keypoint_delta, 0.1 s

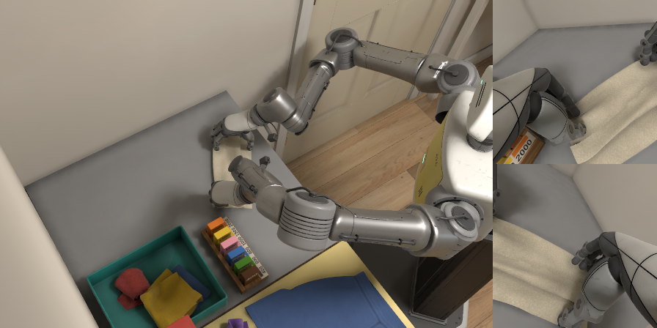R 44 1487 975, -4 100 -3, -100 -4 7, 82, tips 10 0 134, 25 98 135, 7 98 135, -11 99 131. L 29 1488 800, 8 97 24, 99 -5 -10, 5, tips 16 -35 134, 17 -65 135, 7 -47 78, -11 -44 69. Base. Camera 1504, 5 85 52, 100 -6 0

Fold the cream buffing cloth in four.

R499502500506501500490499501t499496500i500504500m500504500r500504500 L500501500504499500495500501t500500500i499499500m500500500r500500500 B500500500
